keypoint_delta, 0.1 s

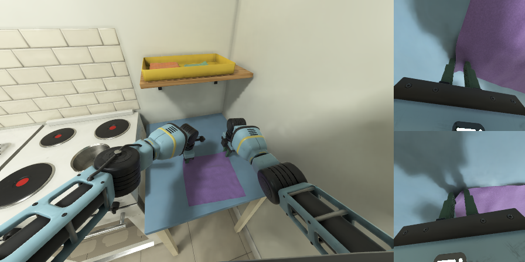R 169 588 500, -8 100 3, 29 5 -96, 21. L -59 590 457, -10 99 9, 27 11 -96, 21. Base. Head -3 40. Camera 1408, 0 64 76, 100 0 0

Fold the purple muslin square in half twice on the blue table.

R499497503497499510499502501 L499497502499502501497498510
